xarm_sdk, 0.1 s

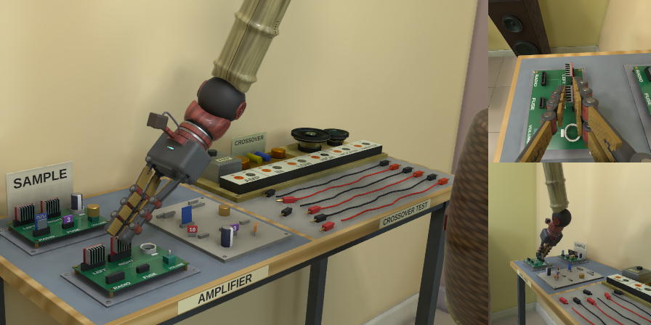R 673 263 68, 28 67 -69, 92 -38 0, 12. Camera 131 1127 509, 35 -89 -30, -92 -39 6
arm.set_servo_cartesian([673.5, 262.9, 68.2, -179.9, -46.6, 67.5])
arm.set_gripper_position(76)

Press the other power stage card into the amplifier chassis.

arm.set_servo_cartesian([672.9, 263.1, 63.2, -179.7, -46.4, 67.3])
arm.set_gripper_position(0)
